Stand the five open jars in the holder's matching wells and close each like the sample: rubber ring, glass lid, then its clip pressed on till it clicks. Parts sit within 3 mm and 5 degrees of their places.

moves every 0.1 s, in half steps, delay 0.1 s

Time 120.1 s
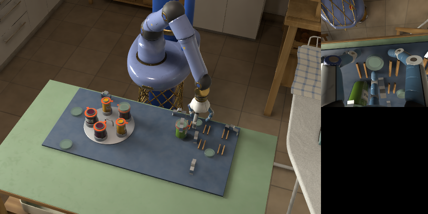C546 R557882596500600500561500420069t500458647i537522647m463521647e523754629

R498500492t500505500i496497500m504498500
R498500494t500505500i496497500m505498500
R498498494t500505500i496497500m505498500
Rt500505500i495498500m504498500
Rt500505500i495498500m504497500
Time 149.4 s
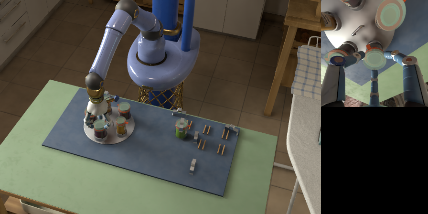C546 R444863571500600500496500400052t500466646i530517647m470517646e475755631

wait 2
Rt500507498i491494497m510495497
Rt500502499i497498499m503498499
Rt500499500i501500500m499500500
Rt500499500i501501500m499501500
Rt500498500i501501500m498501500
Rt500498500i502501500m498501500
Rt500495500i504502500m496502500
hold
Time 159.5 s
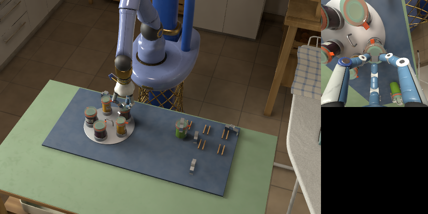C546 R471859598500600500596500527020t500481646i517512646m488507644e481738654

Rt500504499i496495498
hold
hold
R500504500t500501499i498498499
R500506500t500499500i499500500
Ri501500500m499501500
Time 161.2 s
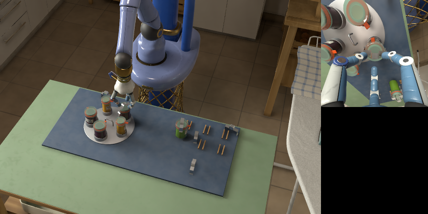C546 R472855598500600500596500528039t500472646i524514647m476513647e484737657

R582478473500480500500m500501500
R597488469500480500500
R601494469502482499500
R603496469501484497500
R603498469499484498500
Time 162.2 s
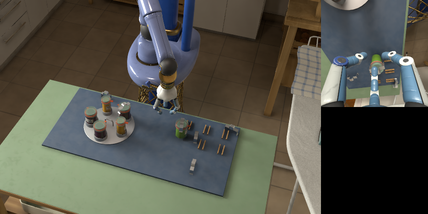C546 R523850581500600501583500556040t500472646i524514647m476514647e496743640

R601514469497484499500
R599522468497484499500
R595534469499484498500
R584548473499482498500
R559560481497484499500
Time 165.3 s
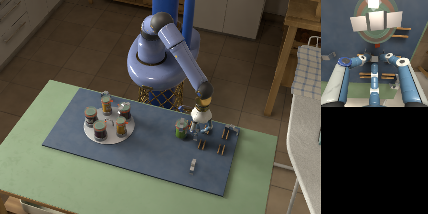C546 R556869570500600500571500570020t500480646i517511646m488507644e511761620

R477420507502534499500
R471430509502536499500
R466442511503538501500
R460454513501538502500
R458464514501536502500i497495498
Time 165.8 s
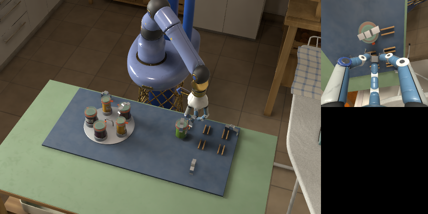C546 R549850572500600500589500545020t500480646i517511646m488507644e507750631

R455470517502536499500
R452474515502538499500
R449480517501538502500
R447484517501536502500
R447486517502536499500
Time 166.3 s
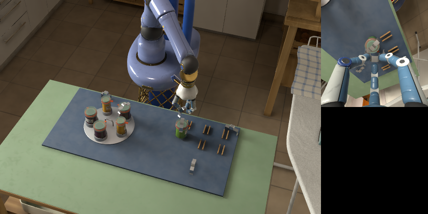C546 R536842577500600499600500508020t500480646i517511646m488507644e503741643

R445488518502538499500
R444492520501538502500
R442494521501536502500
R442496521500536500500
R439498520502536499500i498494498
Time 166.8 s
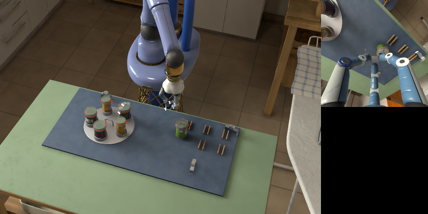C546 R521839583500600500597500474020t500480646i517511646m488507644e499737652

R440498522502538499500
R439498520501538502500
R438500522501536502500
R437502520501536502500
R437504520500538500500
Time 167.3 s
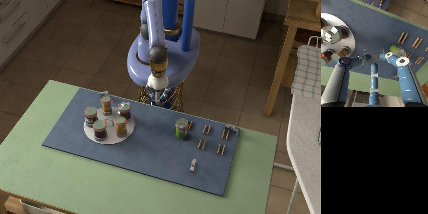C546 R505839588500600500582500443021t500480646i518510646m488507644e497734658

R440504522502538499500
R438504522503538501500i496496498
R437504520501536502500
R439506520500536500500
R439506520500538500500
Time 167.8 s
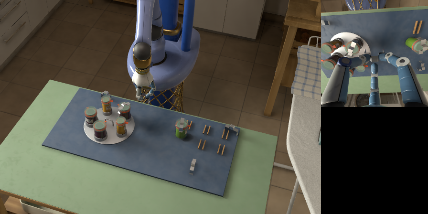C546 R488841594500600500557500418021t500480646i518510646m488507644e495733662

R440506522501538502500
R442506521501536502500
R443506519500536500500
R443506519500538500500
R444508520501538502500
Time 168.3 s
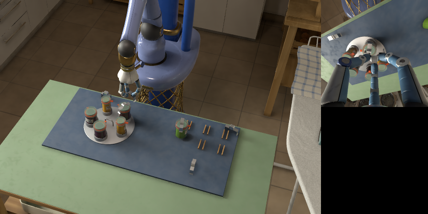C546 R474842599501600500529500404021t500480646i518510646m488507644e493733664

R447508519501536502500
R447508517500536500500
R449506517500538500500
R453506517501538502500
R457508516501536502500
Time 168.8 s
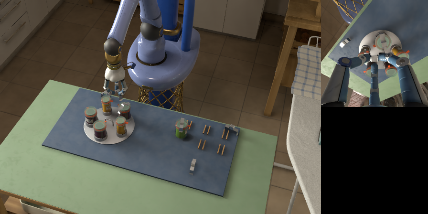C546 R458844605500600500491500400021t500480646i518510646m488507644e489734663

R458508514500536500500
R458508514500538500500
R464510512501538502500
R471510509501536502500
R479510507500532500500
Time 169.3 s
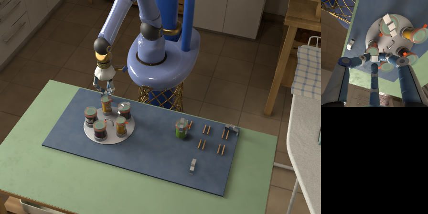C546 R448847609500600500458500409021t500480646i518510646m488507644e486735661

R485510505500528500500
R492508502500520500500
R498506501500514500500
hold
hold
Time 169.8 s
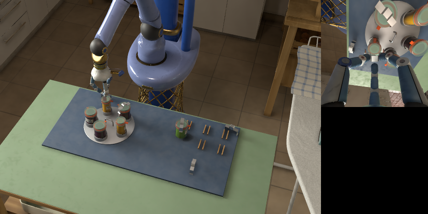C546 R445849610500600500441500419021t500480646i518510646m488507644e485736659

Ri495496498
hold
hold
hold
hold
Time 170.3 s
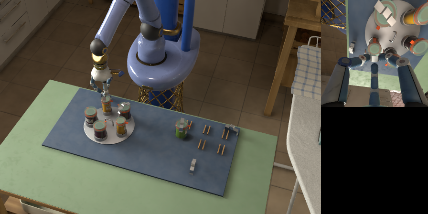C546 R445849610500600500440500420020t500480646i517511646m488507644e485736659

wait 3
R498506501
R499512503
R499518503
R500522500
R500526500
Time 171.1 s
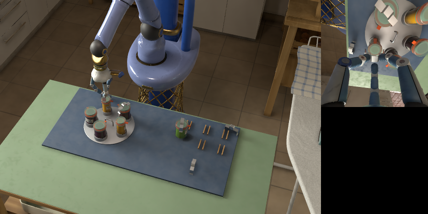C546 R445851610500600500441500420020t500480646i517511646m488507644e484736658

R500526500
R500524500
R500522500
R500524500i500496500
R500524500
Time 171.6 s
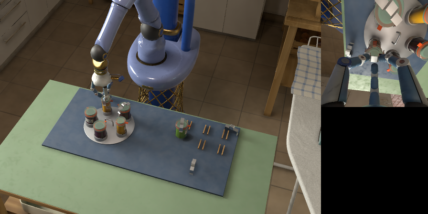C546 R445857610500600500441500420020t500480646i516511645m488507644e482738654

R498524501i497497499
hold
hold
R498510501
R498500501
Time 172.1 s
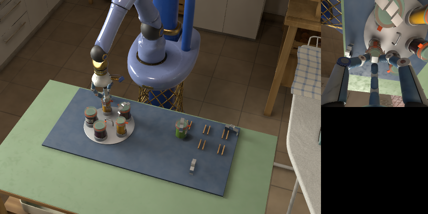C546 R445858610501600500441500420020t500480645i516512644m488507644e482738654

R497494499
R500490500
R500492500
hold
hold
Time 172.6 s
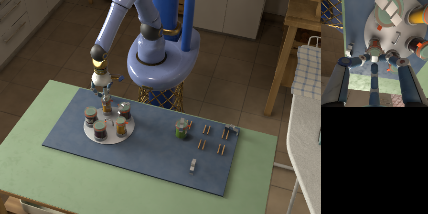C546 R445857610500600500441500420020t500480646i516512646m488507644e482738655

hold
hold
R500500500t500502499i498497499
R500502500t500501500i499499500
Rt500499500i501500500m499500500
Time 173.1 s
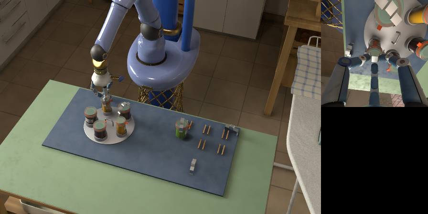C546 R445857610500600500441500420020t500480646i517512646m488507644e482738655

Rt500498500i501501500m498501500
Rt500498500i502501500
Rt500497500i502501500m497502500
Rt500495500i505502500m493504501
Rm492505502
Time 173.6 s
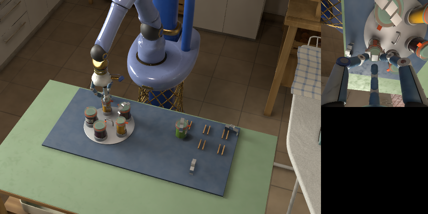C546 R445857610500600500441500420028t500476646i520513646m484509644e482738655

Rt500497500i504501500m493504502
R500498500m495503501
R500484500t500499500m497502501
R504470499
R520464498500490500500
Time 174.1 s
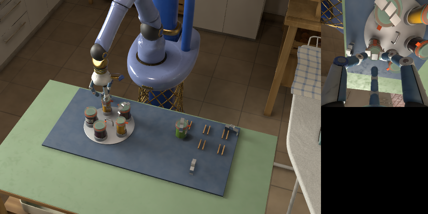C546 R445854610500600500441500420039t500473646i523514646m477514646e484737657

R544464492500480500500i501500500
R573476487500474500500
R595488482500474500500
R605496479500476500500
R605502481502478499500
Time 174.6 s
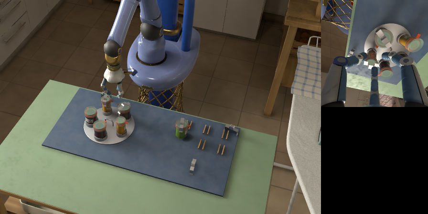C546 R462848606499600500457499410039t500472646i524514646m476514646e490734662

R606506483501480497500
R605506481499480498500
R605508481499480498500
R605510481499482498500
R607510480499482498500
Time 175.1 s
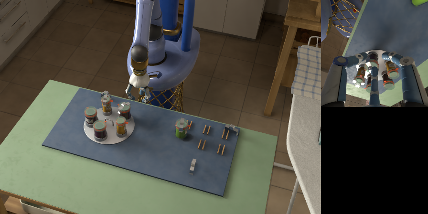C546 R490850601499600500475500403039t500472646i524514646m476514646e496733662

R607510480499482498500
R605512481499484498500
R605512481501484497500
R605512481499482498500
R605512481499482498500
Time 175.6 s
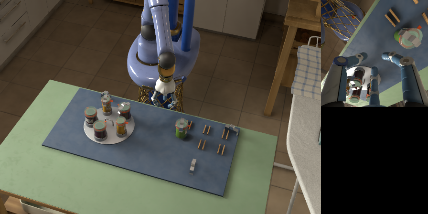C546 R522853595499600500492500400039t500472646i524514646m476514646e504737652

R605514481499482498500
R603514481499482498500
R603514481499484498500
R605514481499484498500
R605516481499482498500
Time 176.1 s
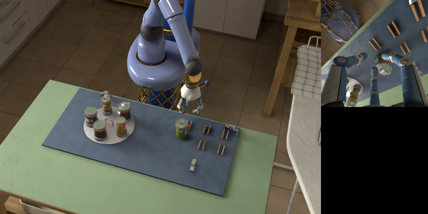C546 R550857589499600501508501400039t500472646i524514646m476514646e515744641

R605516481499480498500
R603516481497480499500
R603518481497480499500
R603520481499478498500
R599522481499478498500
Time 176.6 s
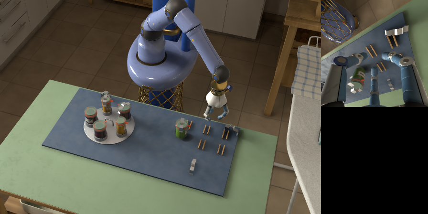C546 R575861584499600501524501403039t500472646i524514646m476514646e526753633

R587526482497478499500
R573530487497478499500
R548530491499480498500
R522526495499486498500
R508514498
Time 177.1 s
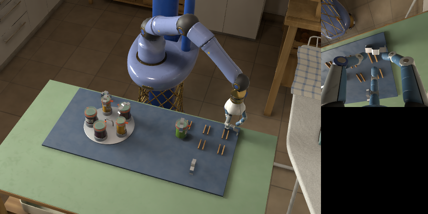C546 R594870580499600501543501410039t500472646i524514646m476514646e540768625

hold
R497500499499498498500
hold
R498498501500500500500
hold
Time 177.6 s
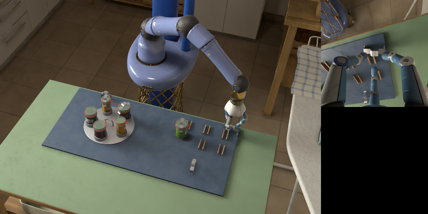C546 R594870580500600500545500410039t500472646i524514646m476514646e539768625

R500500500
hold
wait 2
R500512500
R499524498t500502500i498499500m502499500
R499526498t500504500i497498500m504498500
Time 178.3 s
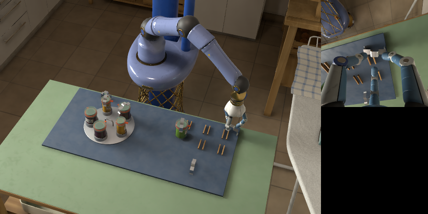C546 R594873580500600500544500410039t500473646i524514646m477514646e540770625

R500520500
R498512501t500504500i497498500m504497500
R498506501t500504500i497498500m504497500
Ri497498500
Rt500503500i496498500
